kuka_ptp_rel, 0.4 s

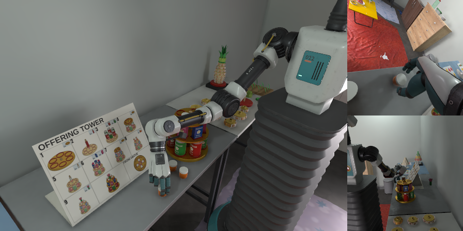R joints 39 7 52 40 -77 -70, 581 -206 51, 0 0 -100, 47 88 0, 53, tips 15 13 125, 24 81 126, 6 80 126, -10 40 66, -21 39 60. Torso joints 446. Base. Camera 969 265 721, -57 -65 -50, -77 63 6

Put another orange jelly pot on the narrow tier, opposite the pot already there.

PTP_REL {A1 1.33, A2 -0.17, A3 -4.96, A4 0.44, A5 2.78, A6 -2.47}
GRIP(53.0)
